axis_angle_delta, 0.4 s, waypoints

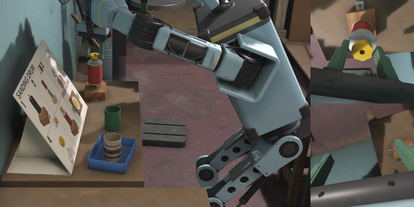R 401 -160 284, 0 0 -100, 0 100 0, 110. L 576 5 168, 0 0 -100, 96 -29 0, 46. Camera 365 1787 929, -1 -88 -47, -100 -1 4

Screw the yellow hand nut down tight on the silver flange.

right position: 0.0 0.0 0.0
left position: -0.1 0.0 0.1; rotation: 0.04 0.03 1.00 2.7; gripper: 0.0
